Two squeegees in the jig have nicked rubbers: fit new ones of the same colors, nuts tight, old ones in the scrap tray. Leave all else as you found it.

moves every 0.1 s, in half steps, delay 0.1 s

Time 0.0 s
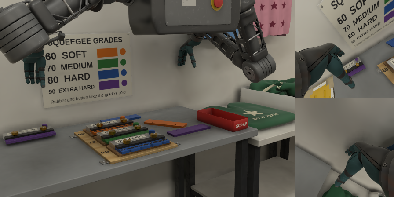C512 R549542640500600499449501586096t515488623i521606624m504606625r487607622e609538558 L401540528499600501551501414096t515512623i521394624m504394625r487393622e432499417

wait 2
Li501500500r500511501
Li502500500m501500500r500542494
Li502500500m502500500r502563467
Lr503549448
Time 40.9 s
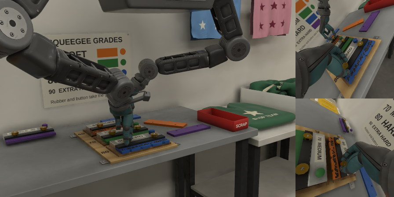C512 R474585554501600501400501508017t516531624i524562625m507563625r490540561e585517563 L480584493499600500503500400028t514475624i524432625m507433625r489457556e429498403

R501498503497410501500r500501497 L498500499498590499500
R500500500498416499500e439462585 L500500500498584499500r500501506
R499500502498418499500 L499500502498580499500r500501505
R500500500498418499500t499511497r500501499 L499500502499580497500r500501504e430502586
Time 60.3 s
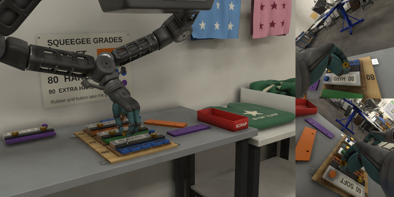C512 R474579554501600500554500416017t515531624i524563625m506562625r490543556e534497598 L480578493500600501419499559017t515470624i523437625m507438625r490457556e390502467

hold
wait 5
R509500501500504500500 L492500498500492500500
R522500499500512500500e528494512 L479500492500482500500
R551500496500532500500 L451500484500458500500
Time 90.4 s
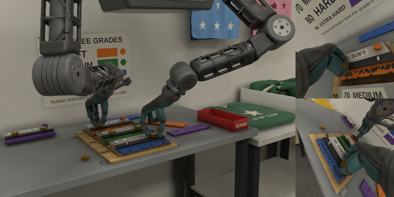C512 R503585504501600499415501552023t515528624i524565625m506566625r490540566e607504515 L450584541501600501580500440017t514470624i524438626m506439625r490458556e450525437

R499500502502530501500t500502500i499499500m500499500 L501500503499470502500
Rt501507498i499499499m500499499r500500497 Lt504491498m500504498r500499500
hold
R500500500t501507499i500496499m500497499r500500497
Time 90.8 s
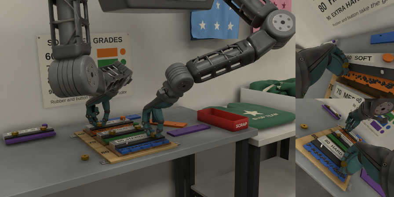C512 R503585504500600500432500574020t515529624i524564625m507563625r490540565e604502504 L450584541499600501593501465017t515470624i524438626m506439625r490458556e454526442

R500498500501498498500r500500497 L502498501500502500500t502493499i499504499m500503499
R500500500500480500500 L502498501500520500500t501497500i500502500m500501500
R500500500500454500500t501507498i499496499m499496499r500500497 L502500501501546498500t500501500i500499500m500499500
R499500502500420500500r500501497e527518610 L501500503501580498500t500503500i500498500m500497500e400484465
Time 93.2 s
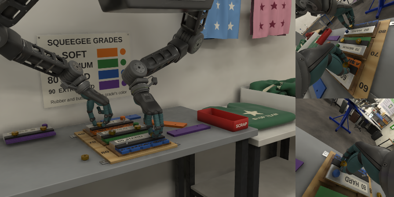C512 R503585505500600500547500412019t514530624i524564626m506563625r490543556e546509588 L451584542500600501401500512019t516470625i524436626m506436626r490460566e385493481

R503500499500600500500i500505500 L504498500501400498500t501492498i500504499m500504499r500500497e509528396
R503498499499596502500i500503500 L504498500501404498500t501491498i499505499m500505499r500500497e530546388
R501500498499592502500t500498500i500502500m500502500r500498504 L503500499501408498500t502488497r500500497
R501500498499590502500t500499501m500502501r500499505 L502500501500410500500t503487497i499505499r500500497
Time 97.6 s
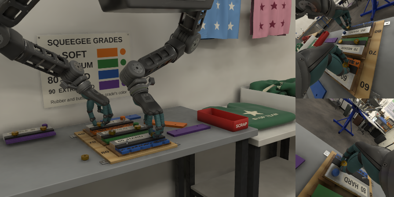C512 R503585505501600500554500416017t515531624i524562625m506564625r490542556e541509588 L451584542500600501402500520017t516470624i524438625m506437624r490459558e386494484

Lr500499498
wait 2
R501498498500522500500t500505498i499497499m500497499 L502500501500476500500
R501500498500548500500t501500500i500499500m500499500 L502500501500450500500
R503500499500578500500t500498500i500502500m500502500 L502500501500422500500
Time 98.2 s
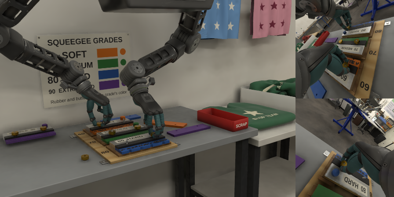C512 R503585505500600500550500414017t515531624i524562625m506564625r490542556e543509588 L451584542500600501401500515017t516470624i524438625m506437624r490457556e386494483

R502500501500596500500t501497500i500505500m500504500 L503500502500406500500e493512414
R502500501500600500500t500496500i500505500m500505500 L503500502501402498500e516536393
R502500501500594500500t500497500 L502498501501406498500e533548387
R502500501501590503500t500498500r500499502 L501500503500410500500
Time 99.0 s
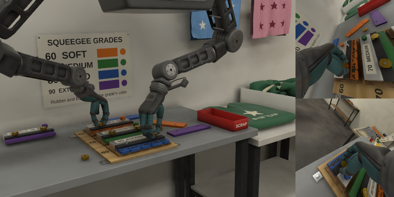C512 R503585504501600500435501424029t515525624i524568625m506569625r490541561e586510576 L451584542500600500452501412017t514470624i524440625m506437624r490457556e395506448

R502500501502594501500r500500503 L499498502500404500500
R500500500502596501500 L499498502499402502500
R500502500502600501500 L499500502499398502500t503489497i500503499m500504498r500499500
R500502500502606501500t500504500i500496500m500495500 L497500501499392502500
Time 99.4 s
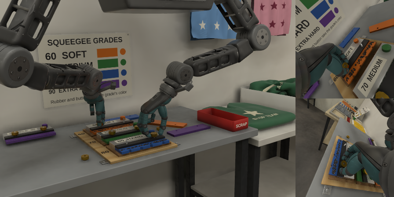C512 R503584504501600499402501479029t515525624i523569625m506569625r490540566e603509551 L451584542501600501516501401017t513470624i524440625m506436625r490457556e419517435

R500502500503614499500e512472313 L498500499499386502500e670534516
R500500500503612499500t500504500i500496500m500495500 L500498500499388502500e647524539
R500500500503594499500t500503500i500496500m500499500 L500498500499408502500e588518551
R500500500503556499500t500503500i500501500 L500498500499444502500t501493498i499503499m500503499e526514542
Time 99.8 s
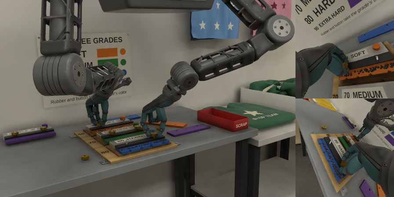C512 R504584504500600499414501551022t515528624i524565625m506564626r490540566e607504517 L450584542501600502579500439017t515469624i524439625m507436624r490457556e451524436

R498500499503504499500t500501500i500499500m500499500 L500498500499498502500t500499500i500501500m500501500
R499500502503452499500t501503499i500497499m500497499 L500500500497548501500t500502500i500498500m500498500
R499502502500410500500t501507498i499495499m500495498r500500497e525518622 L502500501497590501500t500504500i500496500m500496500e385480466
R497500501500390500500 L499500502500610500500t500505500i500496500m500496500
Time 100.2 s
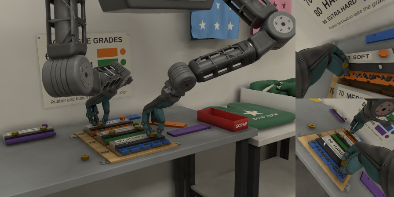C512 R504584504501600500419500559019t515530624i524565625m506563625r490540566e606504512 L450584542500600501585501447019t515471624i525438626m507435625r490457556e449525439

R497500501500388500500i499495499r500500497 L498500499500612500500i500497500
R498500499500394500500t499507498i499494498r500500497e467524674 L499500497501606498500i500496500r500502503e353452505
R500500500497400501500t500509497 L503500499501602498500r500503506
R500500500498404499500r500500497 L497500501499598497500i499497500r500503507
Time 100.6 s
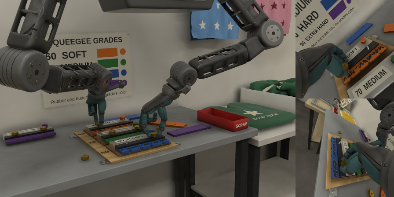C512 R503585504500600501401501489017t515531624i523564625m506562625r490540562e606508544 L451584542499600501527501404028t515475624i524433626m507431625r490457557e421518436

R501500498498406499500r500501497 L501502498498596499500r500501506
R500500500498406499500 L500502500498594499500r500500504
R500500500497406498500 L500500500499594497500m500499501
R501500498499408497500t500508498m500497499r500501498 L498500499499590497500
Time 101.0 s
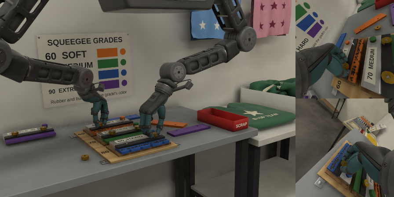C512 R503585505500600501428500431017t515531623i523564625m506562625r490541558e590510571 L451584542499600501462500408030t515476624i524430626m507431625r490460565e398507446

R501500498499412497500 L496500500501588498500r500500501
R501500498499414497500 L498500499498586499500t500498500i500503500m500503500
R501500498499410497500 L499500502498590499500t500496501i500505500m500506500
R501500498498404499500 L503500502498598499500i500506500m500506500
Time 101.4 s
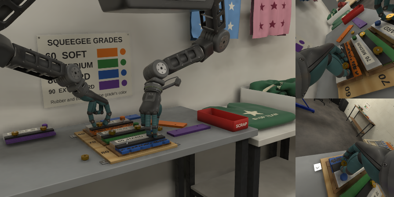C512 R503585505500600501481501402017t515531623i523564625m506562625r490542556e568509586 L451584542499600501416500446029t515475624i523431626m507431626r490460566e384496464

R500498500498404499500 L503500499499596497500t500495500i500506500m500506500
R502498501498418499500 L504498500499582497500t500498499i500501499m500502499e514498574
R501500498501448498500t500505499i500497500m500498500r500501500 L502498501498552499500t500493498i500502499m499502499r500500499
R501500498501498498500t500501500i500499500m500499500r500501500 L502498501500502500500t501489497i499504498m499503498r500500497
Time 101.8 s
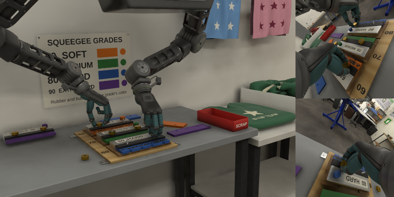C512 R503585505500600500537500407017t515531623i523564625m506562625r490542556e546509589 L451584542500600501400500499020t515472625i524437626m507438626r490460566e385494480

R501500498500546500500t500498500i500502500m500502500r500499500 L503500499500454500500t501488497i499506499m500504498
R503500499500584500500t500496500i500504500m500504500r500499500 L504500498500416500500t501490497r500500497
R503500499500602500500i500504500 L504500500498400499500m500504499r500500497e502522401
R501500498500602500500i500501500 L503500499501400498500r500500497e527546381
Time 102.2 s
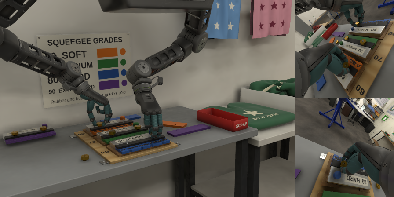C512 R503585505500600501523501403022t515528624i524566625m506564625r490542556e552509589 L451584542500600501401500485017t514470624i524437625m506439624r490460563e384493476

R501500498499596502500t500499500i500501500m500503500r500499504 L503500499500406500500r500500497
R500500500499592502500t500498500m500503500r500499505 L501500498500410500500e550546402
R500500500499592502500r500499506 L502500501500408500500r500499497
R501498498502594501500t500501501i500498500m501498500r500499506 L503500499500406500500
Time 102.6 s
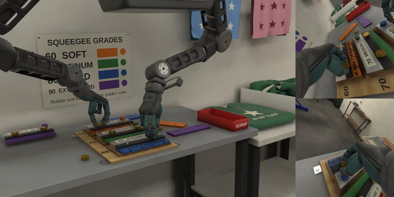C512 R503585505501600500458501409027t515526624i524569625m506568625r490541560e576509583 L451584542500600500431500427017t514470624i523438625m506440625r490460559e390502455

R501498498502596501500t500503501i500495500m501496500 L504500500502404501500
R503500499502596501500t500504500m500495500r500500503 L503500499502404501500t504489497r500499499
R503500499501592503500t500505500i500495500m500495500 L502500501502406501500
R502498501501582503500t501503499i500499500m500500499 L502500501500418500500
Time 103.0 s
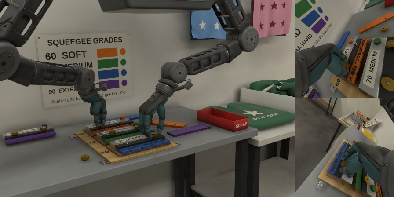C512 R503585504502600500412501453023t515527625i524565625m506565625r490540566e597510563 L451584542500600501489501401017t513471624i523438625m506439625r490458557e409513438

R500498500502564501500t501507498i500499499m500499499r500500498 L502500501499436502500r500499499
R499500502502538501500t502511497i499497499m500497498r500500497 L502500501499462502500
Ri499497499m500495499r500500497
Rt501507498r500500497
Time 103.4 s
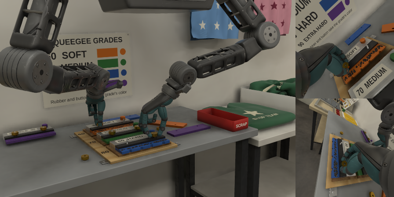C512 R504585504501600499400501496018t514530624i524563625m506564625r490540564e606508543 L450584542500600501533501406017t514470624i523438625m506439625r490457556e429520433

Rt501505499r500500497 Lt505489497
Rm499496499r500500497
Rt501506499i500499500r500500497
Rt500507499i500498500r500501497
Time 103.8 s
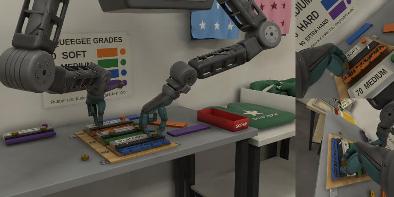C512 R503585504501600499400501497018t515530624i523562625m507563625r490540561e606508542 L450584542500600501535501406017t514470624i523438625m506439625r490457556e429520432

R500500504
hold
Rr500501499
Rt500509498i500497499m500495498
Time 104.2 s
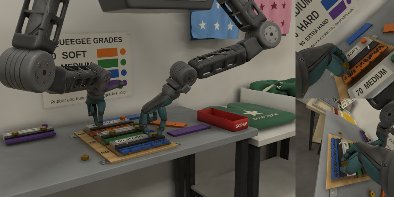C512 R503585504501600499400500497018t515530624i523562625m506563625r490541558e606508543 L450584542500600501535501406017t515470624i523438625m506439625r490457556e429520432

Rt500510497r500501499
Rt500511497i499496499m500494498 Lt504490498i499505498
R499500502502486501500r500501499 L503500502500514500500t502495499i500502499m500502499
R499500502502464501500 L503500502500538500500t500501500i500499500m500499500
R498500503500438500500 L502500504500564500500t500502500i500498500m500498500e402470523
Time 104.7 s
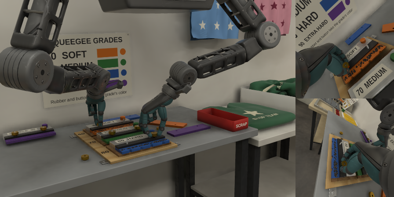C512 R503585504500600500400500491017t515530624i523562625m506563625r490543556e606508544 L450584542500600501529502404017t515471624i524437625m506439625r490457556e428520433

R498500503500418500500 L502500504498582499500t500504500i500496500m500496500
R498500503500408500500 L499500502498592499500t500505500i500494500m500493500r500501503
R499500502500406500500 L497500501500594500500t500505500r500501505
R499502502498404499500 L496502500500594500500t500501500i500498500r500501505
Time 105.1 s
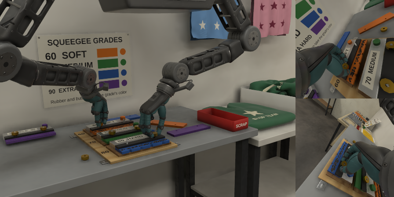C512 R504585504500600501420501440017t515530624i523562625m506563625r490543556e596510565 L451584542500600501473501404029t515476624i524432625m506433625r490458557e407512439

R499500502498404499500 L496502500500594500500r500501506
R499500502498406499500 L494500499498592499500r500501505
R497502501498408499500t498510497m500495498 L496500500498592499500t500498500i500502500m500502500r500501504
R497500501498402499500e373496540 L499500502498596499500t500495500i500504500m500504500e479478590
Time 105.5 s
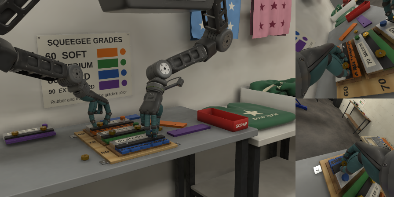C512 R504585505500600501472500404017t516530624i523562625m506563625r490543556e574509584 L451584542500600501421500438030t515476624i524431625m506431625r490459565e389501456

R497500501499396497500 L501500503500604500500i500504500m500504500
R497500501501400498500 L503498499498600499500t500496500i500505500m500505500
R497500501500416500500 L500498500498584499500t500496500i500505500m500505500
R498500499498452499500t498505499i500498499m500497499 L500498500498548499500i501500500
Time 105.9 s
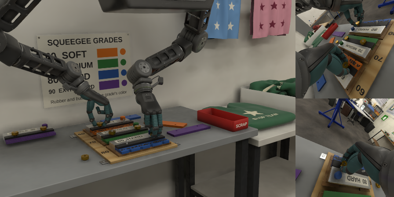C512 R503585505500600501537501407017t515531624i523562625m506563625r490543556e549508590 L451584542500600501400500501020t515471624i524436626m506436625r490460566e387498473

R500500500498502499500t500501500i500499500m500499500 L500500500500496500500t500498499i500501499m500500499
R501502498500550500500t500498500i500502500m500501500 L500502500500450500500t500494498i499503499m500502499r500500498
R501502498500582500500t500496500i500504500m500503500 L501502498500418500500t500493498i499504499r500500497
R501502498500596500500t500494500i500506500m500505500r500499502 L500500500500404500500m500503499r500500497
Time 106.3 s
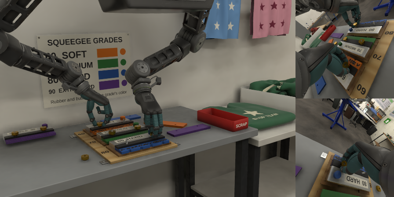C512 R503585505500600500529500404021t515529624i524564625m506565626r490543556e547508590 L451584542500600501400500493018t515470624i524437625m506437625r490460565e387498475

R500500500500596500500t500496500r500499505 L503498499500402500500t501493499i499504499m500503499r500500497e509514412
R503500499500594500500t500497500r500499505 L502498501501406498500i499505499m500504499r500500497
R501500498500592500500r500499506 L502500501501408498500t502491498r500500497
R503500499500592500500r500499505 L502500501500408500500t503489497m500504498r500500497
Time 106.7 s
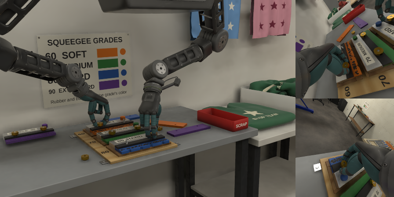C512 R503585505501600500464500407030t515524624i524569625m506569626r490542561e570509586 L451584542500600501426500433018t514470624i524437625m506438625r490460561e388500458

R501500498502594501500r500499504 L503500499500406500500r500499497e591560408
R503500499502594501500r500499502 L503500502500404500500
R504500498502594501500 L502500501500404500500r500499498
R502500501502596501500 L501498503502402501500
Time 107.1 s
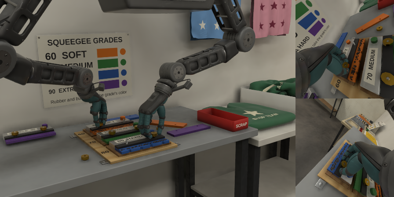C512 R503585504501600499415501447030t515524624i524569625m506569626r490540566e592510569 L451584542501600500481500402017t514470624i524438625m506438625r490459557e404511441

R503500499502598501500 L502498501501400503500e649550461
R501500498502602501500t500502500i500498500m500497500 L503500499499396502500r499498499
R500500500503608499500t500505500i500495500m500494500e529480324 L501500503499390502500
R500500500503616499500i500495500m500494500 L502500501499384502500e664532531
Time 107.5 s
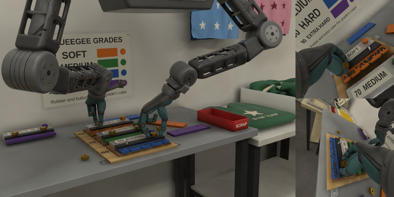C512 R503585505501600499401501512028t515525624i524568625m506568626r490540566e606508541 L450584542501600501548501412017t514470624i524437625m506438625r490457556e432520433

R501500498503606499500t500504500i500495500m500495499 L502498501499396502500e610524550
R501500498503584499500t500504500i500498500m500499499 L502498501499418502500t503491498e550518556
R500500500503536499500t500499500m500498499 L501498503499464502500t501496499i499502499m500502499e497510536
R500500500502488501500t501504499i499497499m500497499 L501500503499512502500t499500500i500499500m500499500
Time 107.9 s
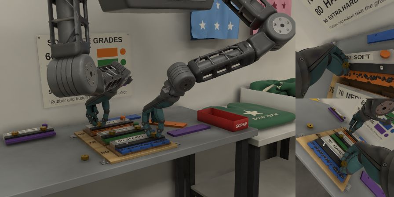C512 R503585504501600499428501570020t514529625i524564626m506564625r490540566e605504511 L450584541500600501591501459017t515470624i524437625m506438624r489456555e454525440

R497502501502442501500t502508497i499495498m500495498r500500497e519512577 L501502503498558499500t499502500i500498500m500497500
R498500499500412500500t501511497i499494498m500494498 L502500501498588499500t500504500i500496500m500495500
R497500501500396500500r500500497 L500500500500604500500t500504500i500496500e361468470
R497500501500394500500r500500497 L500500500500608500500t501498500i500501500m500501501r501503506
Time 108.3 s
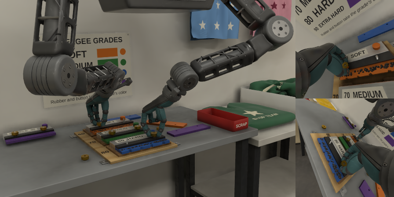C512 R503585504501600500406501534017t516530624i524563625m506561625r490540563e607506522 L450584542499600500567501425024t514473624i524434625m506434625r489456555e441524437

R497500501500396500500r500500497 L498500499501604498500t501494500i500505500m500504501r501503511
R500500500498402499500m500496499r500500497e447516662 L500498500501598498500m500504500
R500500500498404499500r500501497 L500500500499596497500t501499500i499500500m500500499
R499500502498406499500 L499500502498596499500t501495498i499501499m500502498r499500500
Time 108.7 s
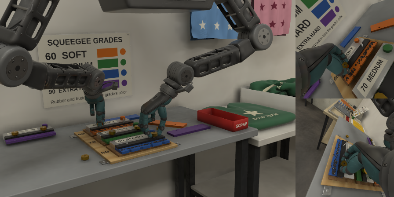C512 R503585504500600501406501465017t516530624i524563625m506561625r490540559e602509553 L451584542499600501503501400020t515471625i524436626m506436626r490459566e414516437

R499500502498406499500 L499500502499594497500t501490497i499503498m500504498r500500497
R500500500498408499500t499510497r500501498 L499500502501592498500t501489497i500504499
R500500500498408499500 L499498502501592498500m500504499r500500497
R500500500499410497500 L499498502498590499500t499490497r500500497
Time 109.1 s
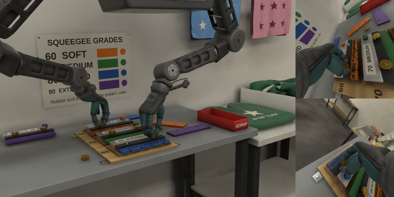C512 R503585505499600501446500416017t516530624i524563625m506561625r490542557e584510577 L451584542499600501442500419018t516470624i523437625m506437624r490459563e393504450

R499500502499412497500r499501499 L501498503498588499500i499504499m500504499
R500500500499412497500 L501500503498588499500r500500497e473462598
R500500500499406497500 L501500503499596497500
R499500502499404497500 L501498503498596499500r500499497
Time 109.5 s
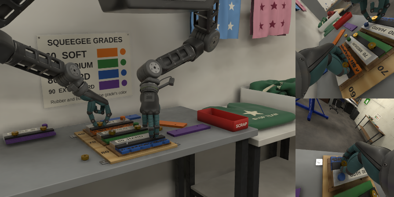C512 R503585505500600500504500400017t514531624i524563625m506562625r489543556e562509589 L451584542499600501406499466017t517469624i523437625m506437625r490459560e383494469

R499500502500416500500 L503498502498584499500
R500500500500438500500 L503498502500562500500
R500500500501468498500 L503498502501534498500t498491498r500499498
R500500500501488498500t500505499i500496499m500496498
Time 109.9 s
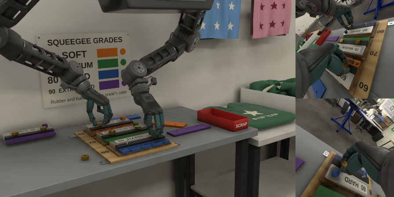C512 R503585505500600500553500415017t514531624i524563625m506562625r489543556e541508590 L451584542500600501402499517017t517469624i523437625m506437625r490458557e385494482

L503498502498502499500
hold
Rm500497499
R500500500500514500500t500503500i500499500m500498500 L503500502500488500500
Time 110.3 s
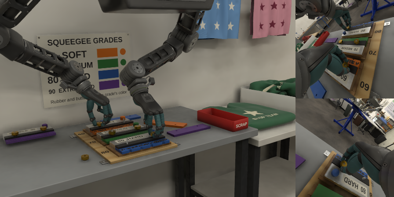C512 R503585505500600500555500416018t514530624i524563625m506562625r489543556e539508589 L451584542500600501402500520017t516470624i523437625m506437625r490458556e386494484

R500500500500534500500t500499500i500501500m500501500 L503500502500468500500
R502500501500560500500t500498500i500502500m500502500 L502500501500440500500e485492456
R502500501500582500500t500496500i500504500m500504500 L502500501500416500500
R502500501500594500500t500496500i500504500m500504500 L503500502500406500500e492504420
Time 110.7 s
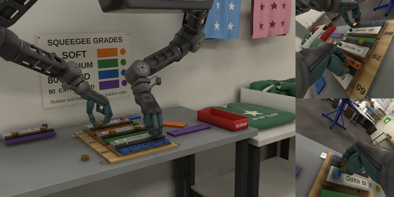C512 R503585505500600500529500404021t514528624i524565625m507564625r489543556e546508590 L451584542500600500400500492018t515470624i523437625m506437625r490458556e384494479

R503500499500592500500i500504500m500505500r500499502 L503498502503408499500e513532401
R503500499500588500500t501505500i499495500m500495500r501497511 L502498504503412499500e530544396
R502500501499586502500t501505500i499495500m500495500 L501500503501412498500
R502500501501586503500t501505500i499495500m500495500 L502500504500414500500
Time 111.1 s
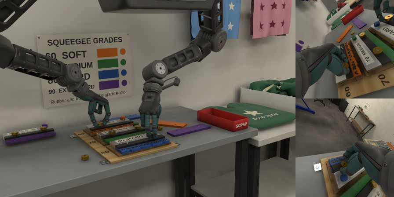C512 R503585505501600500467500406022t514528624i524565625m507565625r490540562e569509587 L451584542500600501424500435018t515470624i523437625m506437625r490458556e386498461

R500500500502588501500t501502500i500499500m500499500 L502500504500412500500
R501500498502590501500t501506499i500498499m500498499r500501499 L501500503502408501500
R501500498502592501500t501510497i499496498m499496498r500500497 L499500502502406501500
R503500499502594501500t501511497i499495499m499496498 L499500502501404503500
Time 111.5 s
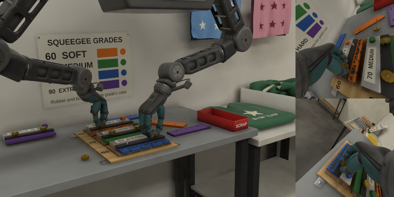C512 R503585505501600500418501442019t515529624i524563625m507563625r490540566e590510572 L451584542501600501476501403018t514470624i523438625m506437625r490458556e399508445

R500500500502594501500t501511497i499494499m500495498r500500497 L499500502499404502500
R500500500502598501500r500500497 L500500500499400502500
R498500499502604501500r500500497 L498500499499394502500e647546493
R500500500503608499500r500500497e516480330 L498500499499390502500
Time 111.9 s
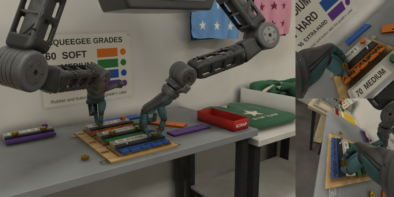C512 R503585504501600499400501504017t514530624i524563625m506562625r490540561e605509545 L451584542501600501541501409018t514470624i523438625m506437625r490458556e424519435

R500500500503608499500 L498500499499394502500
R500498500503592499500t503511497r500501497 L500502500499410502500e612520539
R500498500502568501500 L501500498499432502500e570514540
R499500502502538501500 L500498500499462502500
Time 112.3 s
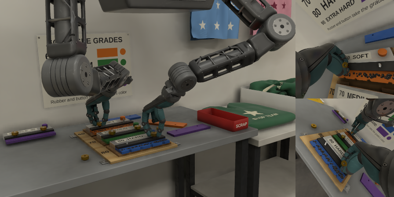C512 R504585504500600499424501565017t514531624i524563626m507562625r490541558e606505514 L450584542500600501589500455018t514470624i523437625m506437625r490458556e451525439

R498500499501516498500r500501499 L500494500
R498498499501504498500 L498490499
R498498499500498500500 L498482499t501492498i500503499r500499500
R500500500500482500500i499494498r499501499 L500478500500518500500
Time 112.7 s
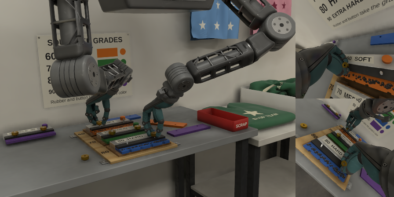C512 R504585504501600500433500574017t514531624i524563626m507562625r490542557e604504507 L450582542500600501594501465018t514470624i523437625m506437625r490457556e455526442

R498500499500460500500 L500476500500540500500
R497500501500430500500e523510593 L500482500500570500500t501494499i499502500m500503499e411486465
R498500499500408500500 L499488502500592500500e377476463
R499500502500396500500 L497494501500606500500t501493498i499503499e356466472
